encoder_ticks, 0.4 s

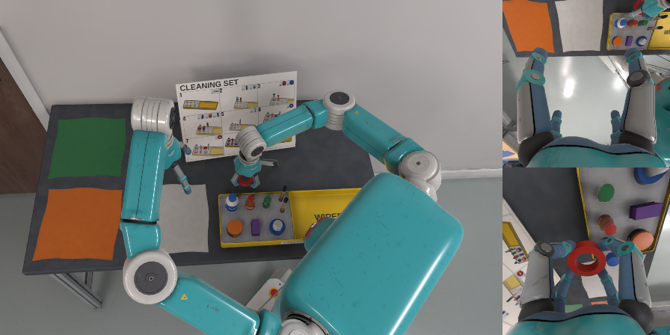R joints 69 32 -67 93 75 -91 -8, 447 -92 956, 0 0 -100, 16 99 0, 47, tips 0 -29 123, 30 0 123, 0 32 123, -30 0 123. L joints 106 45 -61 70 -75 115 -36, 491 174 1302, 0 0 -100, 0 -100 0, 126, tips 0 73 123, 73 0 123, 0 -73 123, -73 0 123. Torso joints 522. Base. Camera 87 436 2167, 27 -41 -87, -75 -66 8
2834,2409,1289,3112,2899,1008,1953,47,0,-29,123,30,0,123,0,32,123,-30,0,123,3254,2562,1350,2849,1197,3356,1636,126,0,73,123,73,0,123,0,-73,123,-73,0,123,522,0,0,2048

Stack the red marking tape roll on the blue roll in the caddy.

2803,2422,1282,3304,2885,971,2118,32,0,-12,116,6,0,113,0,8,113,-7,0,114,3254,2562,1350,2849,1197,3355,1636,126,0,73,123,73,0,123,0,-73,123,-73,0,123,522,0,0,2048
